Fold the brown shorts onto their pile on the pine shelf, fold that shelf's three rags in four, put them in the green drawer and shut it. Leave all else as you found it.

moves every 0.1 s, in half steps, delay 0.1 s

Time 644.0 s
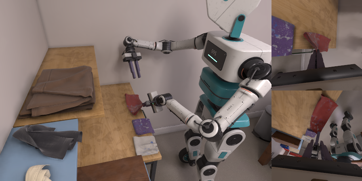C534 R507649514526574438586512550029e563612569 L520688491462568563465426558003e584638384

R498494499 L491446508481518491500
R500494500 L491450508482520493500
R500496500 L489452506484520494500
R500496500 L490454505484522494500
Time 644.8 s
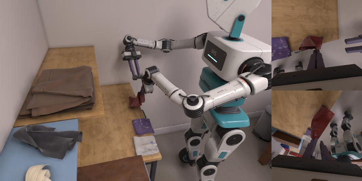C534 R507647514526574438586512550029e562610570 L515665494488587548483450585003e564612400

R497494500 L496466499484522497500
R497494500 L496466499486522498500
R500494500 L497468497487524499500
R500492500 L497470495489524501500
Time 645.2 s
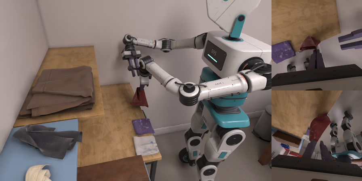C534 R506645514526574438586512550029e562610569 L514657494498592539497461592003e560604408

R498492499 L497470495490524502500
R498492499 L497470495490526502500
R500494500 L497472495490526502500
R499494502 L495474493489524504500
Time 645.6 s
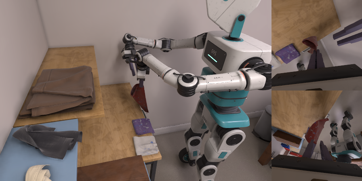C534 R506644514526574438586512550029e561609569 L514651492504595532516468593003e559596415

R497492500 L497476495489524504500
R498492499 L498476493490526502500
R500494500 L497476492490526502500
R500494500 L498478493489526504500
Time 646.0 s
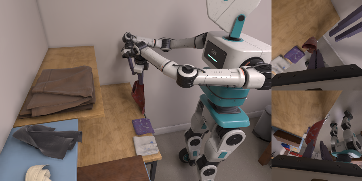C534 R506642514526574438586512550029e561608569 L513645491507597524534475591003e559590422

R498492499e499488504 L501480493489526504500
R498492499e499484507 L501482493489524504500
R499494502 L499482492490524505500
R499494502 L499482492490526505500
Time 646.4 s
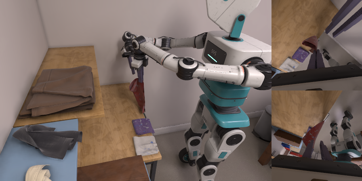C534 R506640514526574438586512550029e561606570 L513641489508599514552484584003e561585428

R498494499 L501482490490526505500
R498494499 L502484489490524505500
R498494499 L501484487490524505500e502476504
R498494499 L501484487489524506500
